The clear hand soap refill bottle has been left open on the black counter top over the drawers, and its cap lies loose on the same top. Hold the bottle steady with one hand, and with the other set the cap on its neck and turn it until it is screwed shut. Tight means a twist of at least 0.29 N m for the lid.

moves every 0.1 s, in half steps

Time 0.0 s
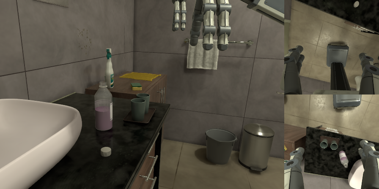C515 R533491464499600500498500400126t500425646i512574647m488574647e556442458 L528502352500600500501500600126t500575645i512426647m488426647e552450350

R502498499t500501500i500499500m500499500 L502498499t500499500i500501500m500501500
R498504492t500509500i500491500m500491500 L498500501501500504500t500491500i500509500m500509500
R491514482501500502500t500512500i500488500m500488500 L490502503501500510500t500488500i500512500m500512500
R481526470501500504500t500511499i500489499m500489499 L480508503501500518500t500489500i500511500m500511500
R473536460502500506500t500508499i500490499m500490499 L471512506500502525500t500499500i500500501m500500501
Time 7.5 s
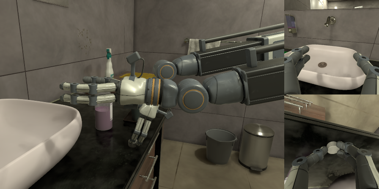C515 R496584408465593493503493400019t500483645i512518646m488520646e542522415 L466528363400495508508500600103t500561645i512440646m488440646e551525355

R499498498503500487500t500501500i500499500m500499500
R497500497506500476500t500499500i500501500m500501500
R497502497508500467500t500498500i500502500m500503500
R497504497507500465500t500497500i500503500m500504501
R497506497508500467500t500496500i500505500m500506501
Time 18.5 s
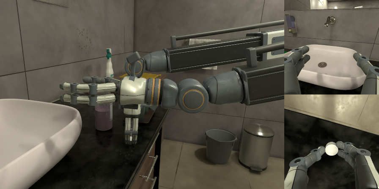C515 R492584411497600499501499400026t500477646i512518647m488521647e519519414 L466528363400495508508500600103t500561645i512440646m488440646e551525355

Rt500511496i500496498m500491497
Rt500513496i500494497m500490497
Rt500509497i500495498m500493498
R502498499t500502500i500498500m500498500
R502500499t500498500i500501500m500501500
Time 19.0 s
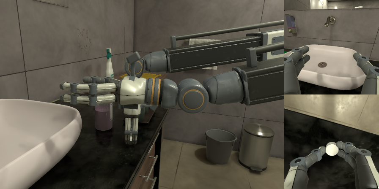C515 R492585411497600499501499400024t500478646i512519647m488521647e519520414 L466528363400495508508500600103t500561645i512440646m488440646e551525355

Rt500496500i500502500m500502500
R501500502t500496500i500504500m500503500
R499502502501500502500t500495500i500505500m500505500
R498502501t500498500i500506500
R500500500502500501500t500499500
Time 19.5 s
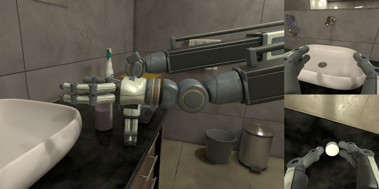C515 R491586411497600499501499400034t500473646i512524647m488525647e519520414 L466528363400495508508500600103t500561645i512440646m488440646e551525355

hold
hold
hold
hold
Rt500505500i500496501m500494500
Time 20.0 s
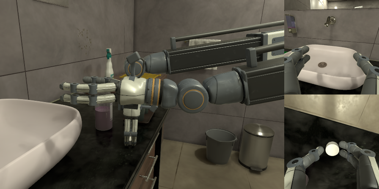C515 R491586411497600500501500400035t500473646i512525646m488526647e519520414 L466528363400495508508500600103t500561645i512440646m488440646e551525355

hold
Rt500505500i500495500m500494500
Rt500505500i500494500m500494500
Rt500505500i500494500m500494500
Rt500500499i500494500m500499500
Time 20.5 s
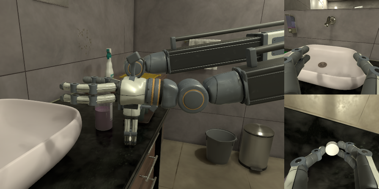C515 R491585411497600500501500400024t500479646i512521647m488519648e519520414 L466528363400495508508500600103t500561645i512440646m488440646e551525355

Rt500504499i500497499m500496499
Rt500510497i500493497m500492497
Rt500515495i500490496m500488496
Rt500515494i500489496m500488495
Rt500515494m500487495
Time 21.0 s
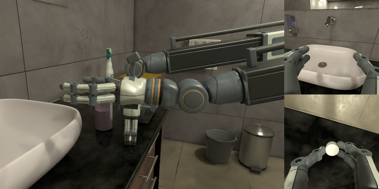C515 R491586411497600500501500400022t500480645i512519646m488518647e519520414 L466528363400495508508500600103t500561645i512440646m488440646e551525355

hold
hold
R502482501500498500500 Lt500494500i500505500m500505500
R506464500500494500500
R513442503500490500500 Li500505500m500505500
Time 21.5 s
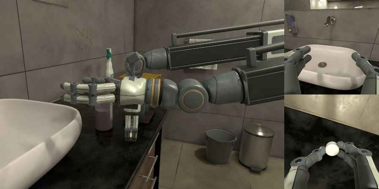C515 R492581412497600500504500400022t500480645i512519646m488518647e519518414 L466528363400495508508500600095t500556645i512444646m488444646e551525355

R521426503500484500500 L503498503i500504500m500504500
R531414506499480498500 L507504517499502498500
R540412510499476498500 L511514532499504498500t500501500
R550412516501472498500 L518524551499508498500t500495501i500506501m500506501
R555414518501466498500 L523532568499510496500t500499500i500502500m500502500
